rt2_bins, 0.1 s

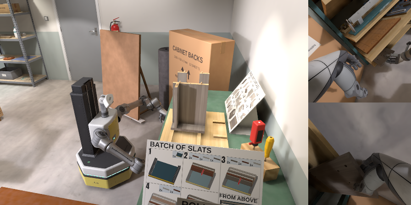R 710 51 8, 91 41 0, 0 0 -100, 27, tips 15 29 134, 25 72 135, 7 72 135, -11 73 132. L 550 280 331, 0 0 -100, -97 26 0, 67, tips 12 -9 134, 25 -93 135, 7 -93 136, -12 -93 132. Base. Camera 872 -1559 1509, -20 87 -45, 98 21 -3

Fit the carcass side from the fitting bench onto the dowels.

0 128 128 128 128 128 128 189 128 128 128 128 128 128 128 128 128 128 128 128 128 128 128 128 128 128 89 128 128 128 128 128 128 128 128 128 128 128 128 128 128 128
